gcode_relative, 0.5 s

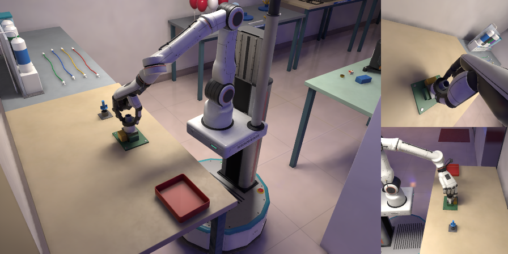R 514 -104 105, -2 1 -100, 53 -85 -1, 32, tips 24 30 177, 21 102 178, 9 64 89, -14 61 79, -31 59 72. Base. Camera 1058 938 866, -54 -62 -57, -76 65 1

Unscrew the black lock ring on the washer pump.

G91 G1 X0.4 Y0.5 Z0.0 A-0.2 B0.1 C28.7 S16.9
M100 (thumb) -1.0 -0.5 0.0
